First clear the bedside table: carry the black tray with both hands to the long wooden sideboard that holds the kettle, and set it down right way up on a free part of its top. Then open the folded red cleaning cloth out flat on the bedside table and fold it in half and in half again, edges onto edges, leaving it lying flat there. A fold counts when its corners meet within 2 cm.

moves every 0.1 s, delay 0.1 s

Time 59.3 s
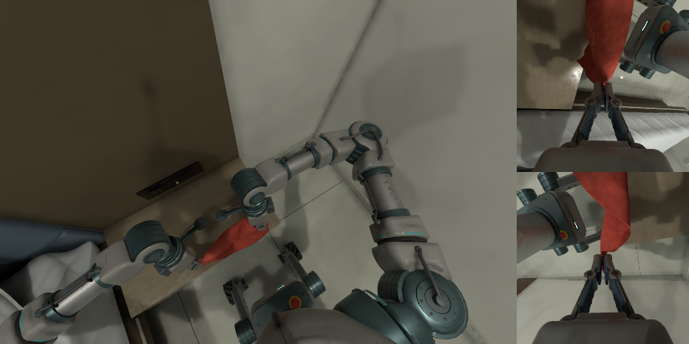C569 R504662266514595473474530592003e569618311 L455660237518595475573470438003e389609194

R521491483492487499500e507500500 L505493466496515492500
R518491485492488500500 L504493470496513493500
R514493489494491500500 L503494477497510495500
R509495493497494500500 L502496485498507496500
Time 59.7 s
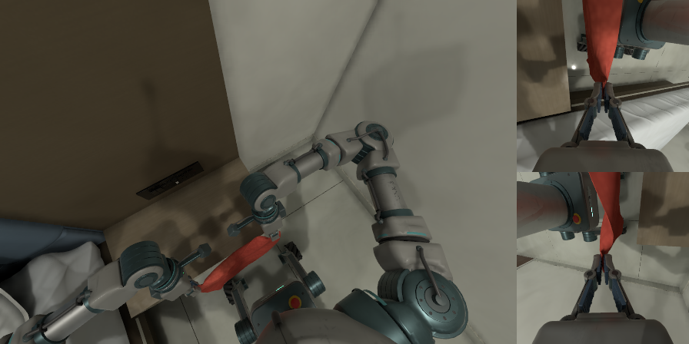C569 R512658259520591465457540581003e573619312 L457658222522592466553460426003e387610186

R504497497 L501498493
R502498499499499499500
hold
hold
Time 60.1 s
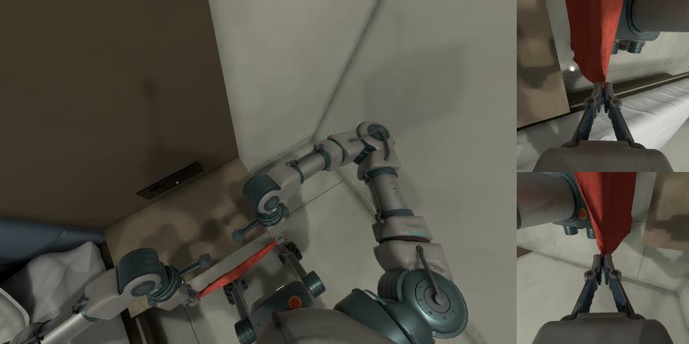C569 R515657257523590463453543577003e573619312 L457657218523590463547457423003e387610184

L501498499
hold
L501499499500501500500
L501499500
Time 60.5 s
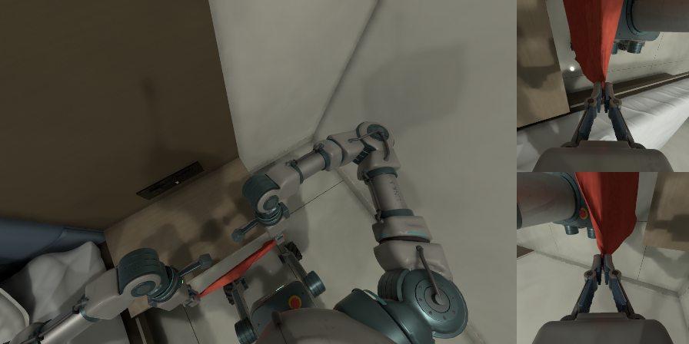C569 R515657257523590463453544577003e573619312 L457657218523590463547457423003e387610184

R500501499 L501500500
R500507499500500501500 L501507499e500501501
R501516500 L501516499
R501530500 L500529500
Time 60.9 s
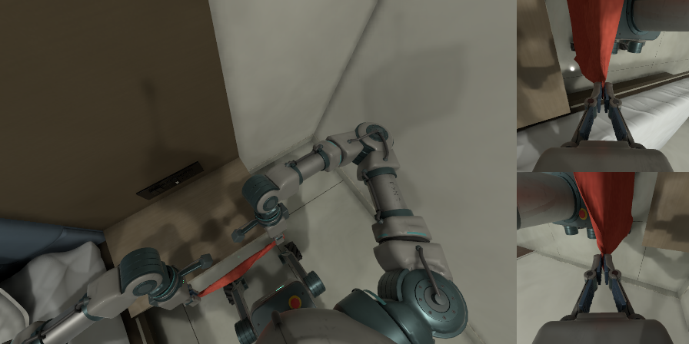C569 R514659257523590463453543577003e573620311 L457659218523590463547456423003e387610184

R500541500 L500541500
R498547502 L499547501
R496548506501500501500e503522494 L497548504
R493547511502500502500e501518494 L494547510502500501500
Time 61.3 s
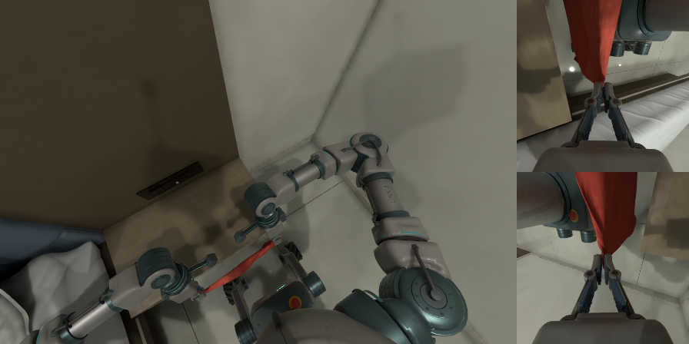C569 R514676257523590463453544577003e575630309 L457676219523590462547456423003e387619184

R490546516503500502500e498517494 L490546516503501502500
R488543520503500502500 L488543520504501502500
R486540524504500503500 L485540523504500503500e506514511
R482532530505500504500 L482532529505500503500e506509514
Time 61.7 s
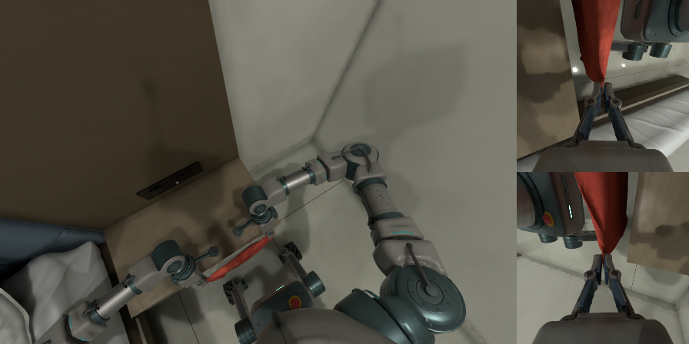C569 R510697264522591465453541578003e574637307 L453697225521591464547458422003e390628187

R479525535506500504500 L479525535506500504500e506507515
R476518539507500505500 L476518540507500504500e506505517
R474514542507500505500 L474514543508500504500e507504518
R473512544508500505500 L473512544508500505500e508503519
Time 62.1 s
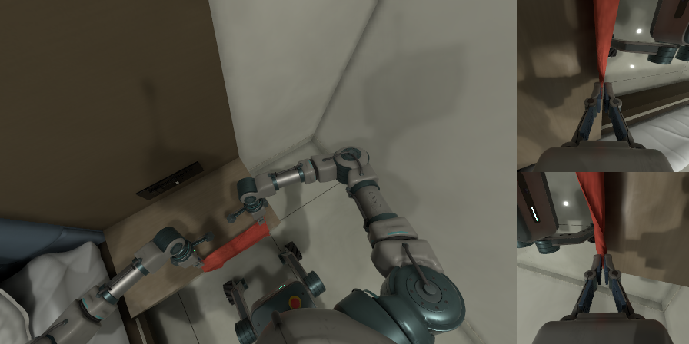C569 R501710279517594472451533580003e569640305 L444710240517594471549466420003e393631193

R472512544508500505500 L473511545509500505500e509504520
R473510543508500506500 L474510543509500505500e509504520
R474508542509500506500 L475508542509500505500
R475505541509500506500 L476506541509500506500
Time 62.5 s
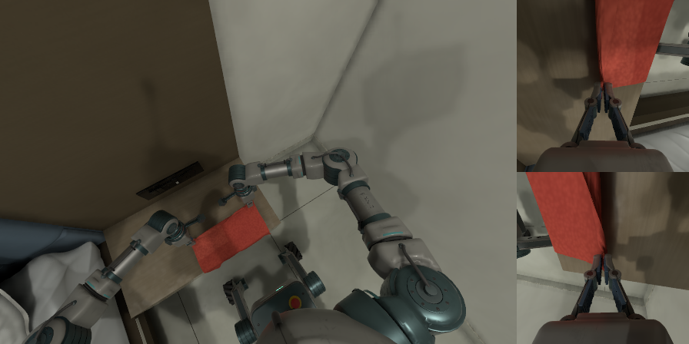C569 R490716298511598481449522583003e560640304 L433716259512597481550478417003e396633201

R476504538509500506500 L477504539509500506500
R476504537509501506500 L478503538509500506500
R478504534509501506500e477498494 L479503535509500505500
R483504528507500505500e479499494 L483505528507500504500
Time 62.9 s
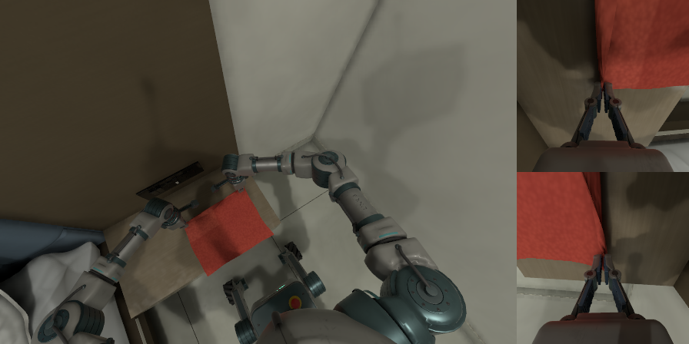C569 R479720315504600493448508585003e552641302 L422720276504600492552491415003e401634208

R487504520505500503500 L489505520505500503500
R493505511 L494504512
R496502505502500501521 L497502506502500501521
R498498502501500501500 L499499503
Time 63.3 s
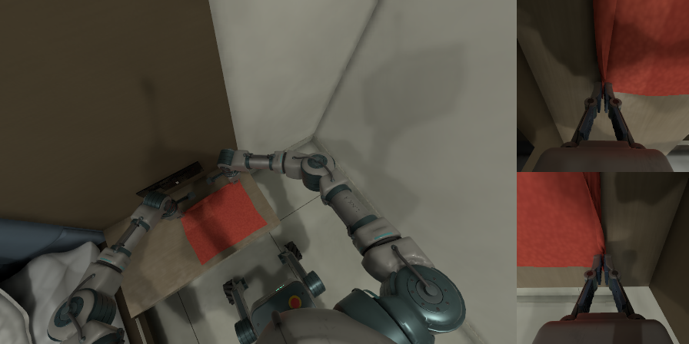C569 R474724324501600499448501585003e545641300 L417724285500600499552499414003e404636212

R499496502500500501528 L500496503501500500528
R499494502 L499493503
R499490502 L499490502
R498484502 L499484503
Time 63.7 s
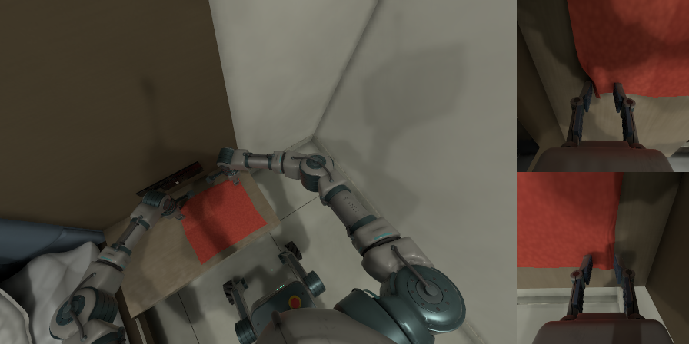C569 R473723325500600500448500585036e544641300 L416723286500600500551500414036e405636213

R498481503 L499481504
R498482504 L498482503e500491506
R499486503 L498486502
R500492501 L499491502
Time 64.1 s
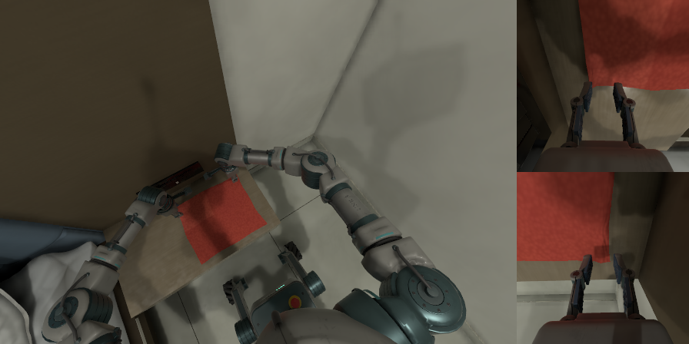C569 R471717327499600500448500585036e544638301 L415717288500600500551500414036e403633213

hold
hold
hold
R501502500 L500503501499499500500
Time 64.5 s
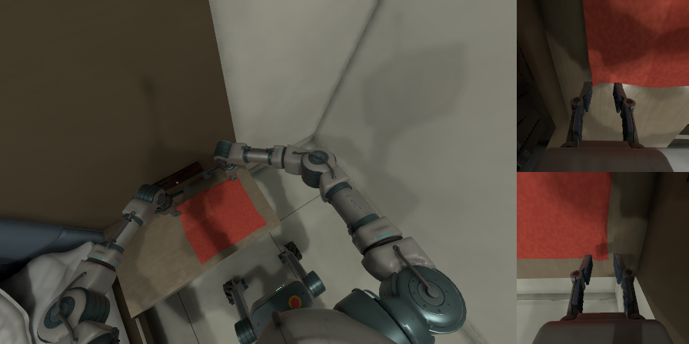C569 R471715327500600500448500585036e544637302 L415715289500600500551500414036e403632214

R501508500499500499500 L500508504
R501513501 L501513507499499500500
R501515501499500499500 L500514508499499500500
R502514501499499499500 L500514507499499500500
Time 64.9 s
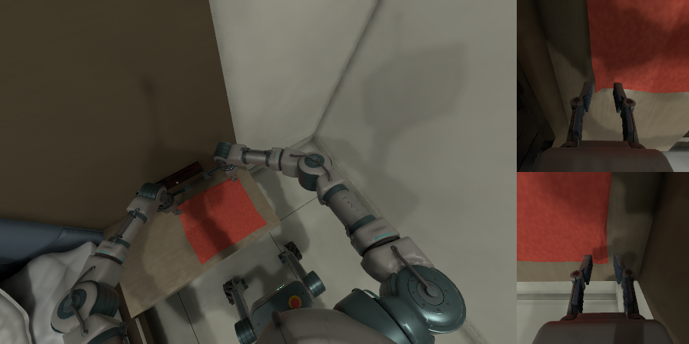C569 R471720328501600499448502585036e542639300 L415720291501600498553498415036e406634217

R502512501 L500512505499499500500
R501508500500500500500 L500507503
R501503499 L501503500500500500500
R501499499500500500500 L501500499
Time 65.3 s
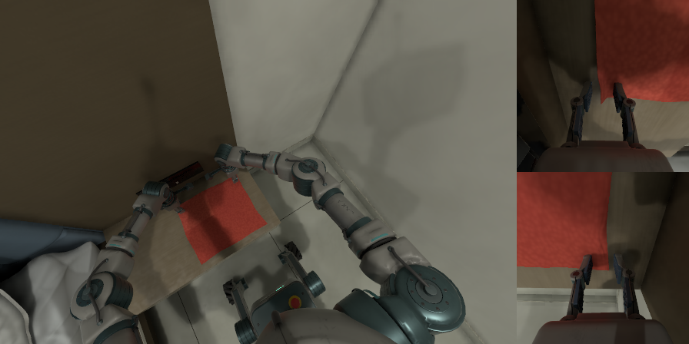C569 R471725329502600497447503585036e538642297 L414725293501600497554496416036e411638221

hold
hold
R502499497500500500492 L502499497500501500492
R504499495500500501483 L503499495500501500483
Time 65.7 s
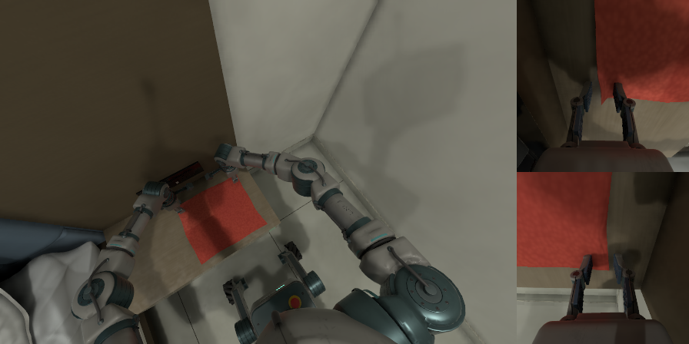C569 R471725329502600497447504585036e538642297 L414725293502600497553496416036e412638221

R504499494 L503499495
R503499496500500500472 L502499496501500501479
R503500495 L503500495
R504500494 L503499494500500500500
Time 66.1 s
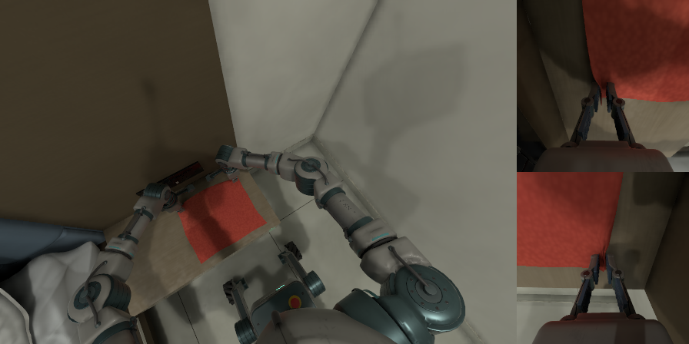C569 R472725327502600497447504585005e540642298 L415725292501600497553497415004e410638220

hold
hold
R502499499
hold
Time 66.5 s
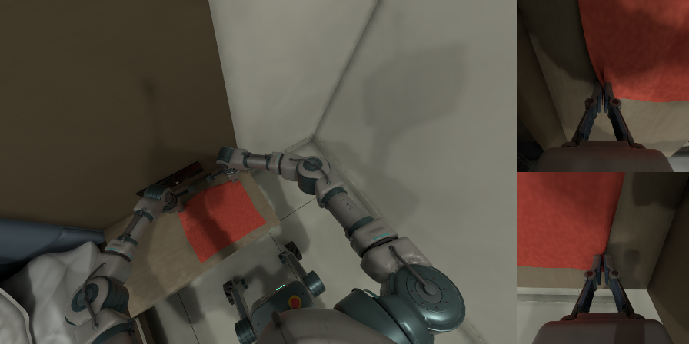C569 R473725326502600497447504585003e542643298 L416725291501600497553497415002e409638219

hold
R503495497501500500500 L502495496
R505490493502500501500e508495506 L504489493501499501500
R509481486502500501500e518491511 L508480486502499501500
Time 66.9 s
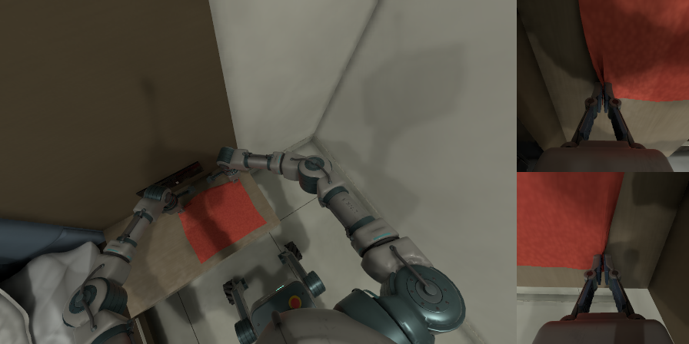C569 R474724325502600498447503585003e543642299 L417724289501600497553497415002e409638218

R513473480502500501500e525490513 L513474479502500500500
R518470473501500501500e529490512 L517470472501500500500e481484479
R522470467e528490510 L520470467e482484478
R525476462e526493507 L523476462e485489477
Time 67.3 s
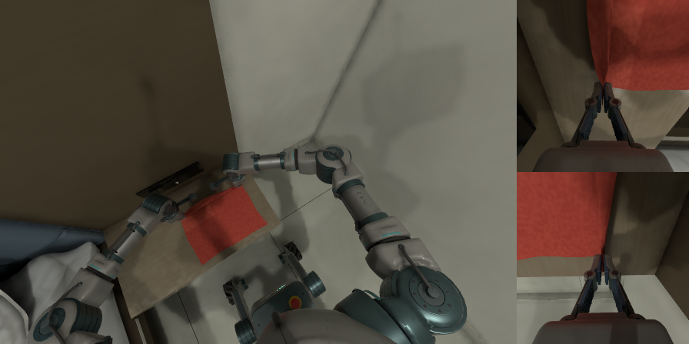C569 R480713315499600501447499585003e555637305 L423713280500600501553501415002e400631209

R527485459 L525485458e488495477
R527496459 L526495458e491501478
R526505459 L526505458e494506481
R524512462 L523512461e497509484
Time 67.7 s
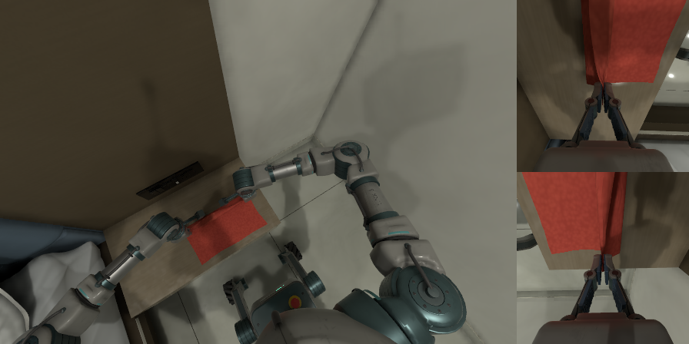C569 R491709298499600501447499585003e567635307 L433709262500600500553501415002e393628198

R521515468 L519514468e499510488
R515513477 L514512476e500509492
R510508485 L509508484e501507496
R505503494 L504503493e501503499
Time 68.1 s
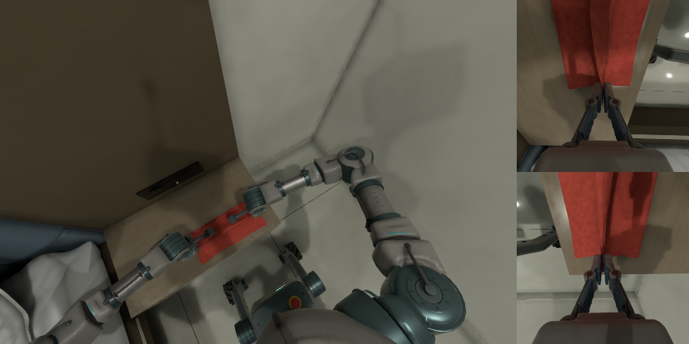C569 R498715285500600501447499585003e573640305 L440714249500600500553500415002e392632192

R502500498
hold
hold
R502499496500501500500 L501498498
R503499493 L502499496501501500500
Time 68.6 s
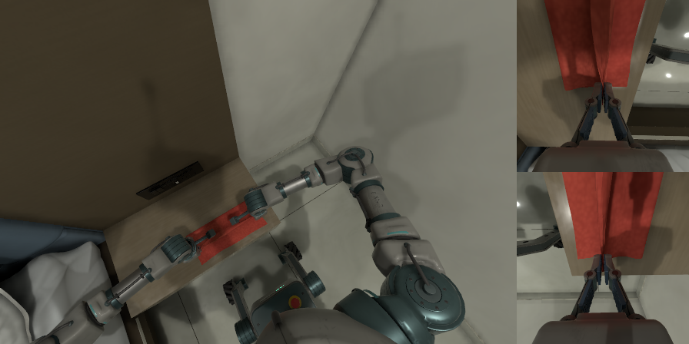C569 R499716285500600500447500585003e573640305 L440715249500600500553500415002e392633191

R504502492500502500500 L502503494501502500500
R504506492 L502506494500502500500
R504510494 L502511496
R503513496 L502514497
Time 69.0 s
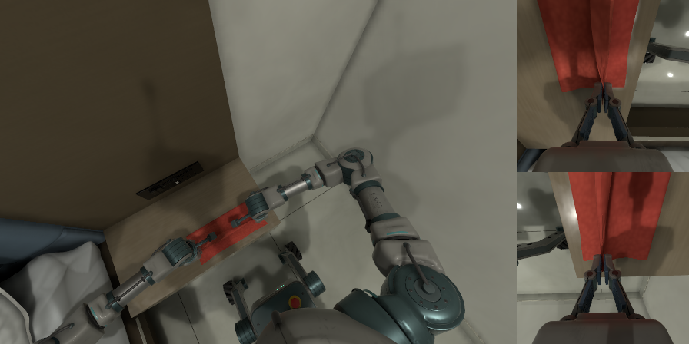C569 R500717281500600500449500586003e574642305 L441717247500600500551500414002e392633190

R502512497 L502513497
R501508498501500500518 L501508498500500500520
R501504499 L501504498
hold
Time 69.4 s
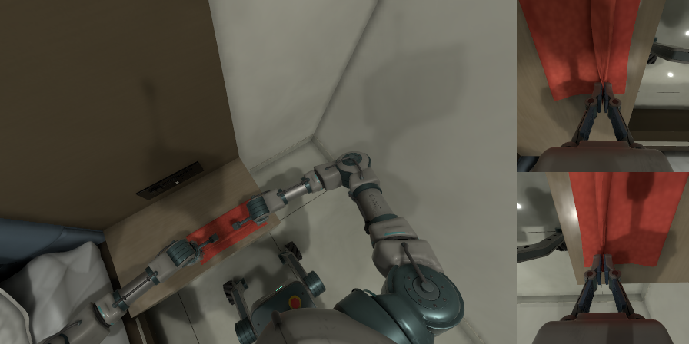C569 R501723280500600500449500586007e573645303 L442723246500600500551500414003e394636190

hold
R501498498 L501498499
R504497494 L503496495
R507495489 L506495489
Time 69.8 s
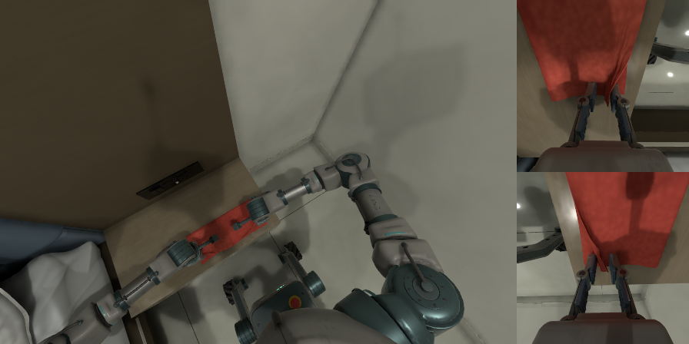C569 R501723280500600501449499586021e574645303 L442724246500600500551500414022e394637190

R510496484 L510496484
R511499481 L512499481
R510502483 L511502483
R508503487 L508503487e500503499
